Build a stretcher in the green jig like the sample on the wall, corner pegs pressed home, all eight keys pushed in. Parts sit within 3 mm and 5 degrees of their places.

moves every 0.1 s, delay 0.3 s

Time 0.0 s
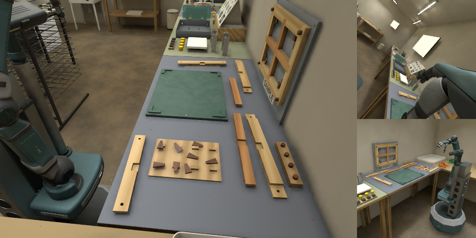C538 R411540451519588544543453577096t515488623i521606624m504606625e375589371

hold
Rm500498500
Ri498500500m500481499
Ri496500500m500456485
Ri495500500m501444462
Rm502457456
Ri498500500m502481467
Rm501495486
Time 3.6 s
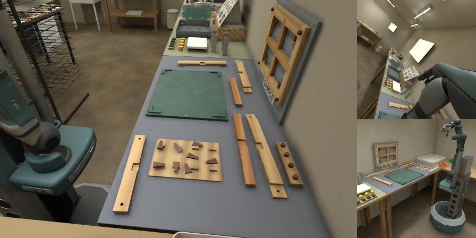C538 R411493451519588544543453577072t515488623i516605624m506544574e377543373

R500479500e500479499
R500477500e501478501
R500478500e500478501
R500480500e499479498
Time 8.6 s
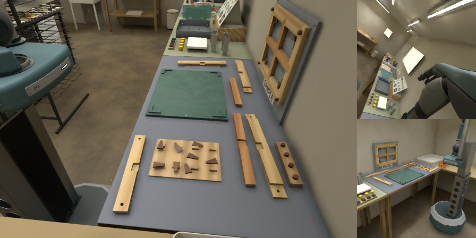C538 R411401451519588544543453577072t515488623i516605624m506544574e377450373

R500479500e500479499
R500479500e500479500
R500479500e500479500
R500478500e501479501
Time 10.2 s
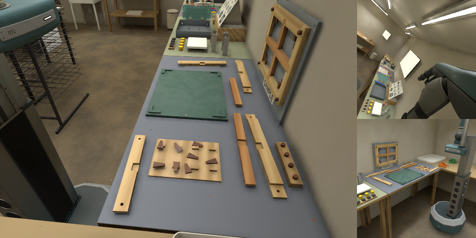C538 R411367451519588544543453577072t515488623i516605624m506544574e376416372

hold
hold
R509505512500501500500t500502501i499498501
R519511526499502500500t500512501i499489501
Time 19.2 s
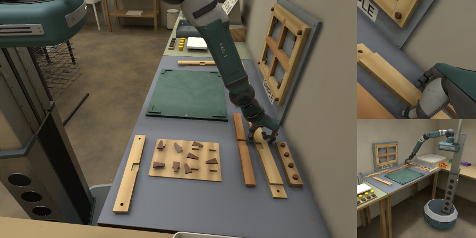C538 R577637394500600503600500497035t515512625i515581625m506544575e498513390

Rt500504500i500495500
Rt500504500i500495500
Rt500499500i500495500
Ri500498500
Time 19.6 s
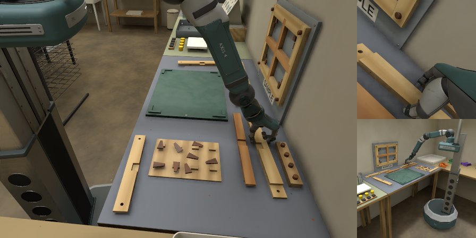C538 R577637394500600503600500497026t515518625i515575625m506544575e498513390

Rt501519496i502483496m500500498
Rt503538487i505466486m500500497
R500498500t505550477i507455476m500500497
R500486500m500500497
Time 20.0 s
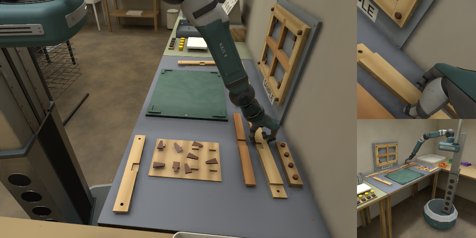C538 R577637394500600503600500497023t515519625i516570625m506544574e498513390

R499474499t506548477i509454475m500500497
R492469497m500500497
R481472495500501501500t506546478m500500497
R464480490500502501500
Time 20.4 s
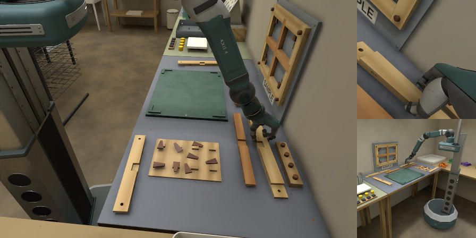C538 R577632394500600502600500497019t515523624i516571625m506544570e498506390

R447489486500502500500i509452474m500500497
R438494484500503500500
R437495483500503501500i509452474m500500497
R438495483500503501500
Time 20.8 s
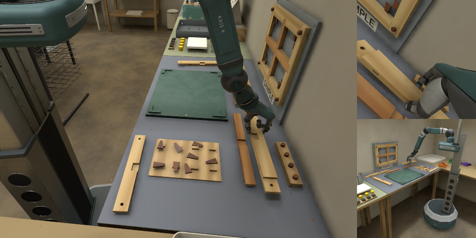C538 R562623391500600503600500495019t515524624i515571625m506544567e499490388

R441496484500504501500
R452497487500503501500m500501498
R465498490500502501500
R481499494
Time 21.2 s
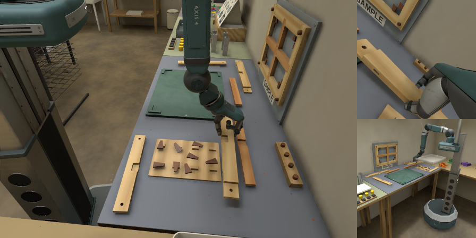C538 R536621385500600503599500489019t515524624i515571625m506544564e497481384

hold
R500500499500500500500
hold
hold
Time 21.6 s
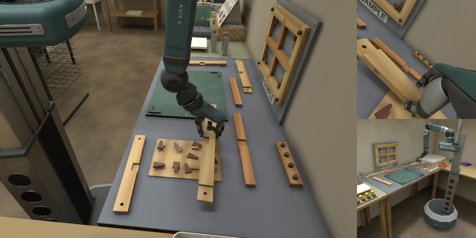C538 R526620383500600502599500487019t515524624i515571625m506545563e497480382

B500500501
B500500510
B500500526
R500499500 B500500544
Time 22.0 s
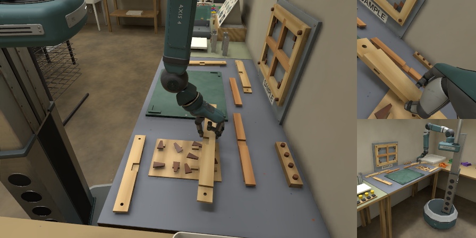C538 R526621383500600502599500487019t515524624i515571625m506545563e497480382

R500499501 B500500557
B500500564
B500500563
B499500557
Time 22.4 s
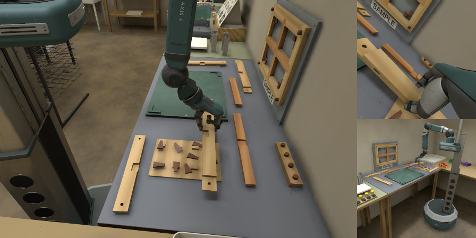C538 R526620398500600502600500499019t515524624i515571625m506545563e497480393

B499500544
B499500529
hold
R501500499 B499500502
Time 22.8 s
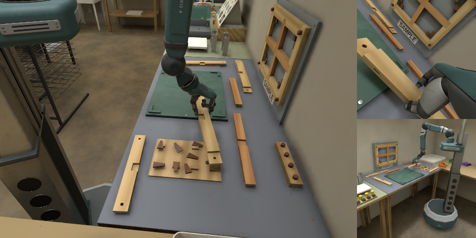C538 R523620417499600502599500514019t515524624i515571625m506545563e496480407

B500500501
B500500503
B500500505
B500500507
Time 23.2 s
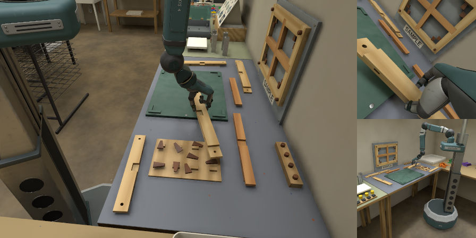C538 R522620422499600502598500518019t515524624i515571625m506545563e494480412

B500500509
B500500510
B500500512
Rt504545479 B500500513
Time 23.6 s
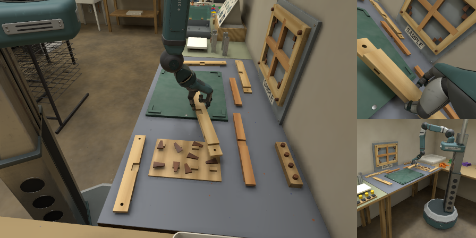C538 R521620424499600502598500519019t515524624i515571625m506545563e494480413

B500500514
B500500514
B500500515
B499500516
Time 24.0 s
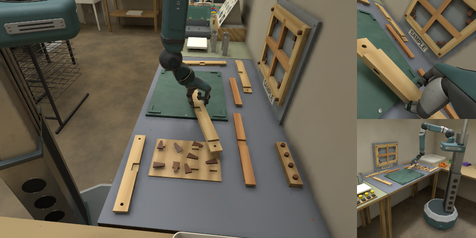C538 R520621429499600502597500523019t514524624i515571625m506545563e493480417

B499500517
B500500518
B500500518
B500500518
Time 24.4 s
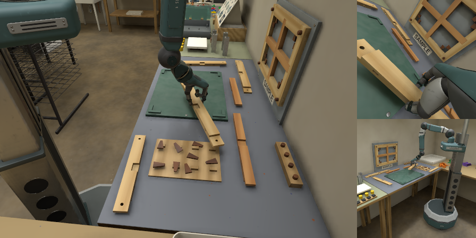C538 R518621434499600502596500528019t514524624i515571625m506545563e491480421

B500500518
B500500518
B500500517
B500500517
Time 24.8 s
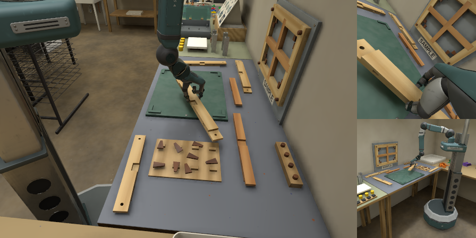C538 R515620441499600502594500533019t514524624i515571625m506545563e489480426

B500500517
R500499499 B500500517
B500500516
B500500515
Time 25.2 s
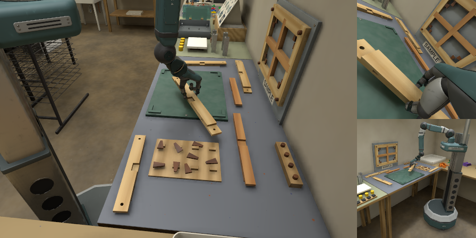C538 R512621446499600502593500538019t514524624i515571625m506545563e487480431

B500500514
B500500513
B499500511
Rt507545479 B499500510
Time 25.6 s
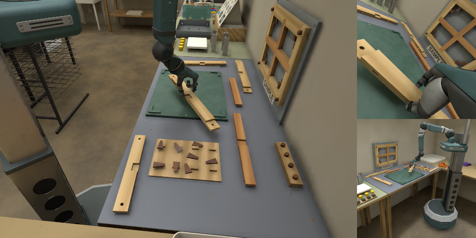C538 R510620451499600502591500542019t514524624i515571625m506545563e485480435

B500500510
B500500508
B500500506
B500500504
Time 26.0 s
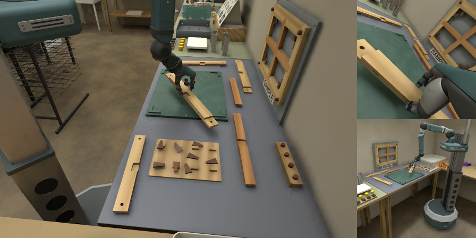C538 R507620455499600502589500545019t514524624i515571625m506545563e484480437

B500500504
hold
hold
hold
